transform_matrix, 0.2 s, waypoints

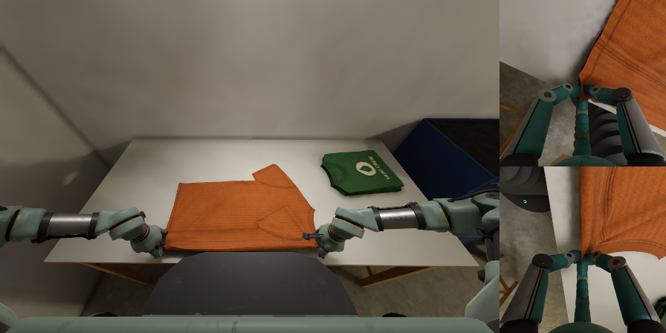R 314 -278 850, 3 0 -100, 87 -50 2, 0, tips 0 -12 145, 3 4 142, -7 3 144. L 311 349 851, 3 0 -100, 87 -50 3, 2, tips 0 10 144, 6 -5 143, -8 -5 143. Base. Head 0 48. Camera 104 0 1545, 67 0 -74, 0 -100 0
right matrix: 0.496 0.868 0.030 0.314 0.868 -0.497 0.002 -0.278 0.017 0.025 -1.000 0.850; gripper: 0.000; thumb: 0.000 -0.012 0.145; index: 0.003 0.004 0.142; middle: -0.007 0.003 0.144
left matrix: 0.497 0.867 0.032 0.311 0.868 -0.497 0.001 0.349 0.016 0.027 -1.000 0.851; gripper: 0.002; thumb: 0.000 0.010 0.144; index: 0.006 -0.005 0.143; middle: -0.008 -0.005 0.143
base: 0.000 0.000 0.000
head: 0.001 0.836

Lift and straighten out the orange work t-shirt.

right matrix: 0.497 0.868 0.020 0.301 0.868 -0.497 0.002 -0.278 0.012 0.016 -1.000 0.837; gripper: 0.011; thumb: 0.000 0.007 0.133; index: -0.014 -0.008 0.127; middle: 0.015 -0.009 0.127
left matrix: 0.497 0.867 0.022 0.300 0.868 -0.497 0.000 0.349 0.011 0.019 -1.000 0.838; gripper: 0.011; thumb: 0.000 -0.007 0.134; index: -0.014 0.009 0.127; middle: 0.014 0.008 0.126
head: -0.001 0.836
